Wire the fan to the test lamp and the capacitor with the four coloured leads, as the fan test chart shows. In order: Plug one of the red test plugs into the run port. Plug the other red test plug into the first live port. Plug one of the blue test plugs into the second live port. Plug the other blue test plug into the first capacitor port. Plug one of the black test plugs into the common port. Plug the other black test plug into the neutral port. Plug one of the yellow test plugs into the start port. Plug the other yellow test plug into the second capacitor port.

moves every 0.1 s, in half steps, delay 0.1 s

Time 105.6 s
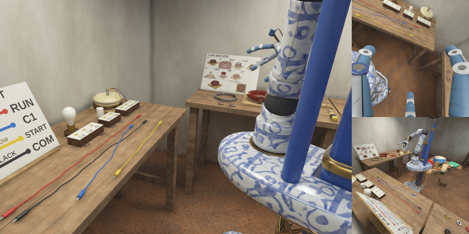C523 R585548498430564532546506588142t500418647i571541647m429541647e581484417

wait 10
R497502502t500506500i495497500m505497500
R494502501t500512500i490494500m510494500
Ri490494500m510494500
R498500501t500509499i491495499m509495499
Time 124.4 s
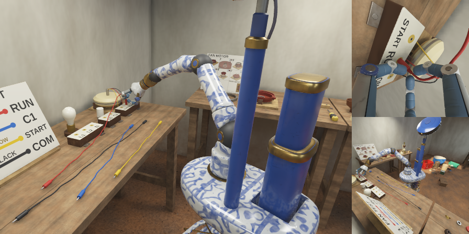C523 R431619590428563528441423523018t500482632i514508632m486508632e530553517

R511486496i501501501
R517478490
R521468480493506497500
R519464465486512492500
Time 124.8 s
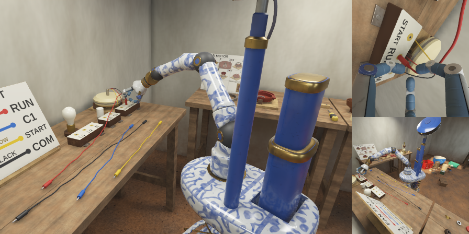C523 R434615588428564528441423524023t500481633i517510633m483510633e532550516

R508462439476520487500
R500464414464528482500
R491466396463530480500
R483474386465528481500
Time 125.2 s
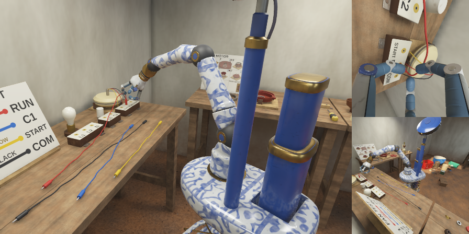C523 R436607573439576524440437549023t500481633i517510633m483510633e528541502

R479482382468526482500
R476488382471522482500
R473492381473520486500
R469494381474520488500
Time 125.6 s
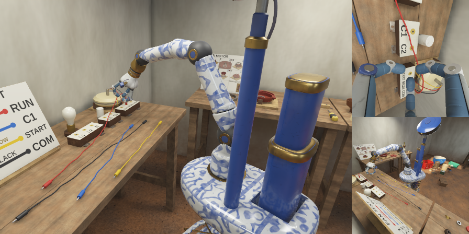C523 R431604547453587515445457572023t500481633i517510633m483510633e523536488

R469498381476520487500
R468500384476520487500
R468500384476518487500
R468502384477518488500
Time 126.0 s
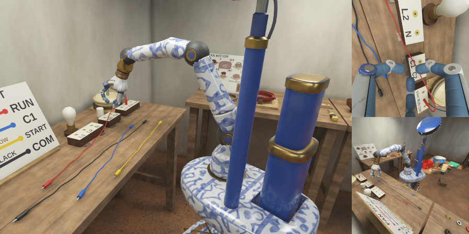C523 R424603520463593505454477586023t500481633i517510633m483510633e519536480

R468506384477518488500
R466508385475516489500
R464510386475516489500
R464512386477518488500
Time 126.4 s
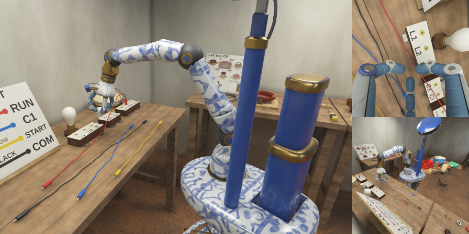C523 R417605494471595492465497594023t500481633i517510633m483510633e513538474

R465512388478518490500
R465516388476520491500
R465518388475520489500
R464522389474520488500
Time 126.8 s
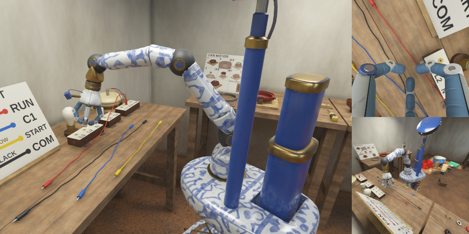C523 R410608469477595479480516597023t500481633i517510633m483510633e505542469

R462526390471520487500
R465530391471522487500
R466536392468526486500
R467542398466528486500
